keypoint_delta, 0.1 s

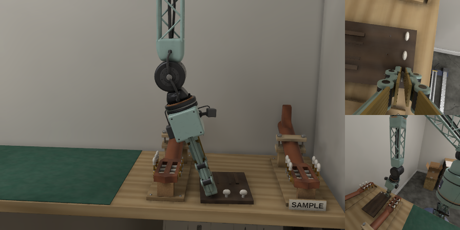R 109 470 1268, 33 94 -2, -5 0 -100, 8. Camera 513, 0 20 98, 100 -1 0

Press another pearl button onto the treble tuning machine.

R500495500500500492500500508
